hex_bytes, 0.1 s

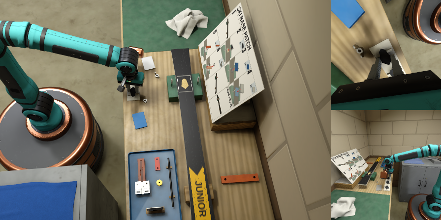R -155 1217 728, 0 100 0, -99 0 17, 28. Base. Camera 1247, 0 89 45, 100 0 0

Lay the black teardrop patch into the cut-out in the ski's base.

7FE8067DE7FE8007F2BF2800800800
